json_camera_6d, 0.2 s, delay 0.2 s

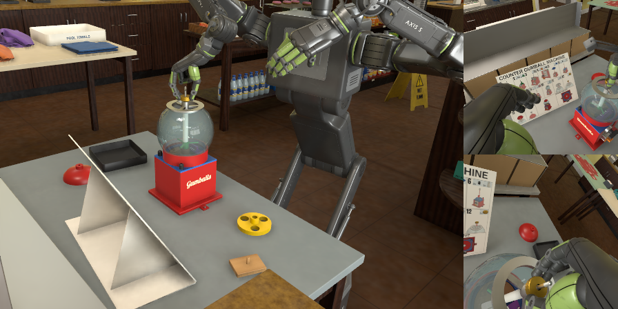R -136 -173 1242, -3 90 42, -98 -12 19, 21, tips 17 29 124, 23 64 125, 5 65 125, -10 40 61, -21 39 55. L 144 -217 1020, -27 57 77, 88 -16 44, 96, tips 15 12 123, 21 -106 124, 4 -106 125, -13 -107 122, -28 -104 102. Base. Camera 722, 5 -90 -43
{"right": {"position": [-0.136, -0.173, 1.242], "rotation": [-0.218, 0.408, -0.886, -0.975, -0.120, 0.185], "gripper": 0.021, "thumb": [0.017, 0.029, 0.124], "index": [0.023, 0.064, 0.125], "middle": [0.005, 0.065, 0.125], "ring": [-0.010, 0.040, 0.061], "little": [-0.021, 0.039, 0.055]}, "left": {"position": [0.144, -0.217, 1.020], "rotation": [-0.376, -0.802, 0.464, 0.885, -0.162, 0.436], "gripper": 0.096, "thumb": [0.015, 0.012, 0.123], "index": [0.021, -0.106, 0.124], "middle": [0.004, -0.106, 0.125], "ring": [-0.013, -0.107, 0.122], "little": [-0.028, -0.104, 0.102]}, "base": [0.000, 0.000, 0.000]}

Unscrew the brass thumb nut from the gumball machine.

{"right": {"position": [-0.134, -0.173, 1.244], "rotation": [0.631, 0.352, -0.692, -0.775, 0.249, -0.580], "gripper": 0.006, "thumb": [0.016, 0.057, 0.113], "index": [0.022, 0.052, 0.121], "middle": [0.005, 0.052, 0.120], "ring": [-0.010, 0.041, 0.057], "little": [-0.021, 0.040, 0.053]}, "left": {"position": [0.144, -0.218, 1.020], "rotation": [-0.376, -0.801, 0.465, 0.885, -0.163, 0.436], "gripper": 0.096, "thumb": [0.015, 0.012, 0.123], "index": [0.021, -0.106, 0.124], "middle": [0.004, -0.106, 0.125], "ring": [-0.013, -0.107, 0.122], "little": [-0.028, -0.104, 0.102]}, "base": [0.000, 0.000, 0.000]}
